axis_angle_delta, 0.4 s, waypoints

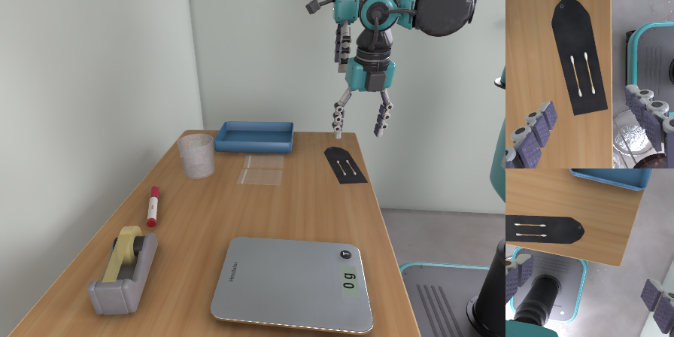R 500 -182 220, 0 0 -100, 0 -100 0, 116. L 465 -13 113, 3 -17 -99, -98 -18 0, 80. Camera 589 723 405, 15 -87 -47, -99 -14 -4

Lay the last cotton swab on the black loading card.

right position: 0.0 0.0 0.0; rotation: -0.51 -0.86 0.00 0.1
left position: -0.2 0.1 0.2
